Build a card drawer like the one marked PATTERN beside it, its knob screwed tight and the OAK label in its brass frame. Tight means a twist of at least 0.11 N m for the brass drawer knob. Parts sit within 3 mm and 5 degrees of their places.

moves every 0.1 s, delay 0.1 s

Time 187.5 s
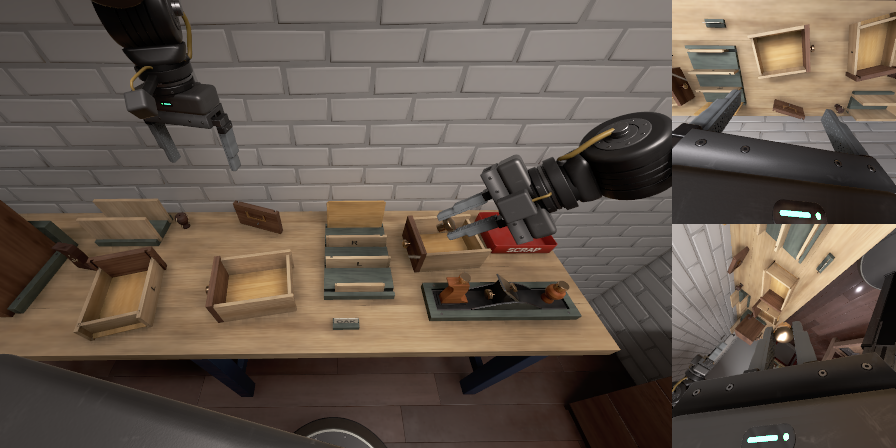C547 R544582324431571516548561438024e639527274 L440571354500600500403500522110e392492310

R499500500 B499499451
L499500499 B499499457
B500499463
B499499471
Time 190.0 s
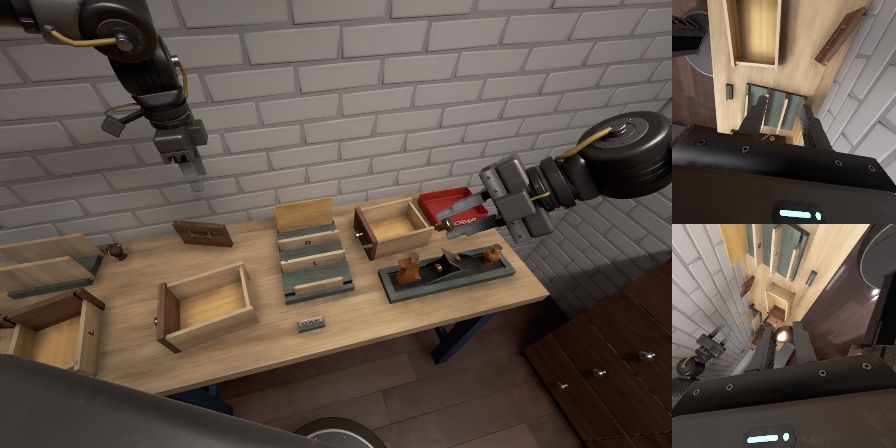C547 R543582324431571516549562438024e640527272 L428590364500600500486501599045e388504318

L482528514500553500500e493522509
L482528514500553500500e494523509
L482527515501552500500e494524508
L482528515501552500500e494524507
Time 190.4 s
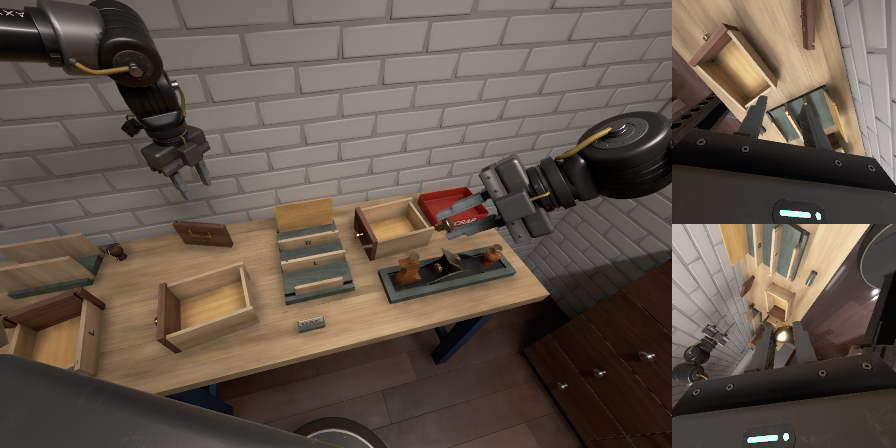C547 R543582324431571516549562438024e640527272 L420601369500600499555500584045e386513322

L482527514501551500500e495523507
L482528513501552500500e495524507
L482528513501552500500e497523507
L482528513500552500500e499522507
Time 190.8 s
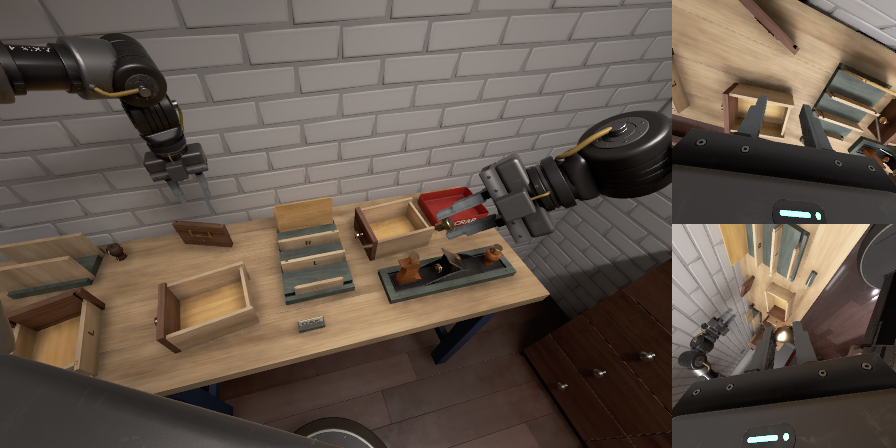C547 R543582324431571516549561438024e640527272 L414611375500600500594500535045e384523325

L483527513500552500500e499525507
L483528513501553500500e499524506
L482528513501553500500e501522506
L481527514501552500500e503523507
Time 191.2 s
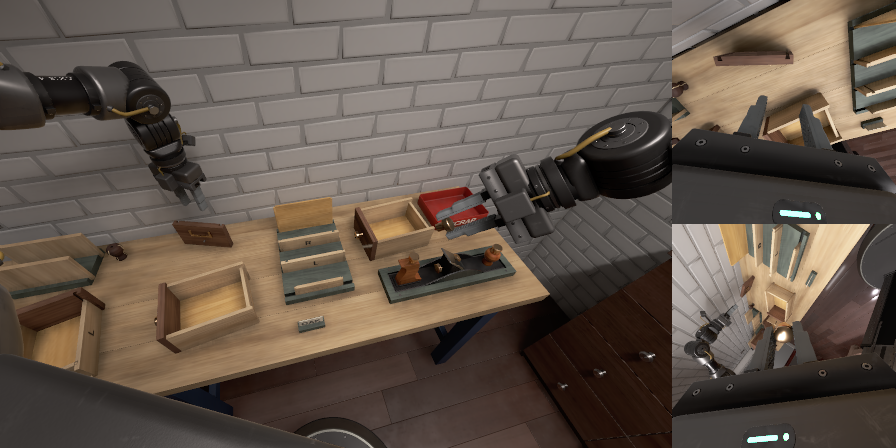C547 R543582324431571516549561438024e640527272 L407623380500600499593499464045e384533328

L482527515500552500500e505526508
L482528515500552500500e508525509
L482529516500552500500e513523511
L483529516501549500500
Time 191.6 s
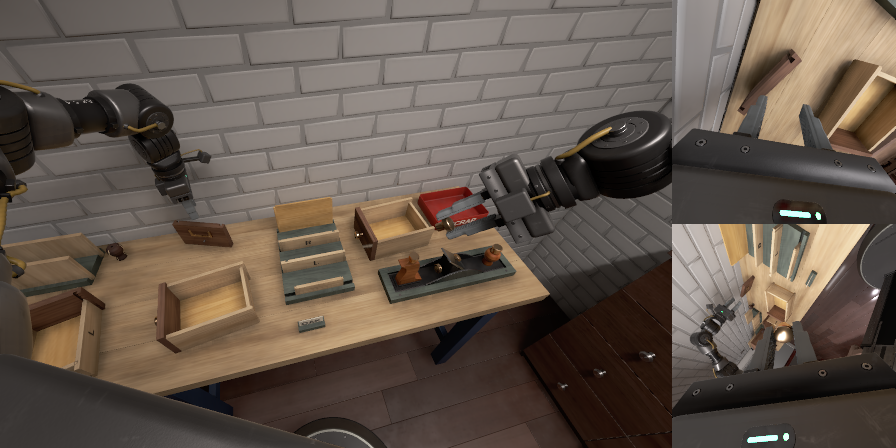C547 R543582324431571516549561438024e640527272 L399635387500600499538499407045e386542332

L488528511501534500500
L494524505501517500500
L498514501
hold
